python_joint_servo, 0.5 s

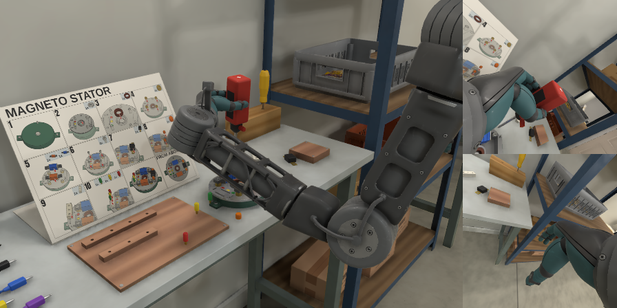R joints 82 30 -107 131 35 -89 107, 384 -31 108, 0 0 -100, 100 0 0, 86, tips 15 -4 125, 24 97 125, 6 98 125, -10 40 66. L joints -2 17 46 101 93 -75 20, 470 456 222, 38 -92 -10, -92 -39 0, 35, tips 11 -23 124, 21 -73 126, 4 -74 126, -12 -76 122. Torso joints 407. Base. Camera -473 733 529, 88 -25 -41, -27 -96 1
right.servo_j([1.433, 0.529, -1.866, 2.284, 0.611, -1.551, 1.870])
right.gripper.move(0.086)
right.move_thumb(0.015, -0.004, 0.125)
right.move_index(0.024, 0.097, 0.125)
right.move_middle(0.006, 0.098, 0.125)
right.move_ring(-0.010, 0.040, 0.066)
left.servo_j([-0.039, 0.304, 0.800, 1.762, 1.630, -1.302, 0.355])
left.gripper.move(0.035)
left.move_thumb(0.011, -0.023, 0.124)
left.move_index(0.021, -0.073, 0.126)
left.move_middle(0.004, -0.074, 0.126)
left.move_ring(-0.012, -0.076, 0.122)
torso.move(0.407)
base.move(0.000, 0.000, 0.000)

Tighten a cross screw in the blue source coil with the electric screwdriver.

right.servo_j([1.433, 0.529, -1.866, 2.283, 0.611, -1.551, 1.869])
right.move_thumb(0.015, -0.004, 0.124)
left.servo_j([-0.055, 0.336, 0.790, 1.787, 1.599, -1.309, 0.455])
left.gripper.move(0.021)
left.move_thumb(0.018, -0.066, 0.105)
left.move_index(0.020, -0.046, 0.116)
left.move_middle(0.005, -0.058, 0.121)
left.move_ring(-0.012, -0.070, 0.120)
